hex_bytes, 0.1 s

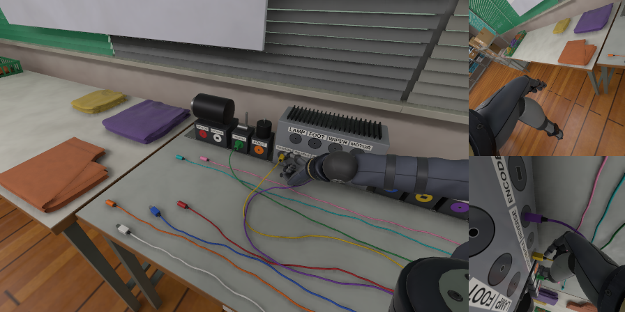R 171 437 536, -46 8 89, 5 100 -7, 13, tips 15 28 125, 15 67 125, 6 44 72, -10 41 65, -21 39 59. L -581 83 -11, 0 100 0, 47 0 -88, 96, tips 15 12 123, 21 -106 124, 4 -106 125, -13 -107 122, -28 -104 102. Base. Head -28 38. Camera 1306, 0 62 79, 100 0 0

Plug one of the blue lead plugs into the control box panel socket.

7AA7AD8007E0795749DCF8008008008008008008017FF813800800800800800800800800800800800800000800800800800800800800800800800800800800800800800800800800800
